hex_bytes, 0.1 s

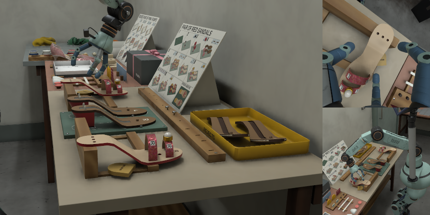R -269 272 1490, -48 86 -20, -34 2 94, 97, tips 0 -56 146, 49 28 146, -49 28 146. Base. Camera 377, 0 27 96, 100 -1 0

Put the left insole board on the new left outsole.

7F582D80480280E7C2518800800800800800800800800800800800800
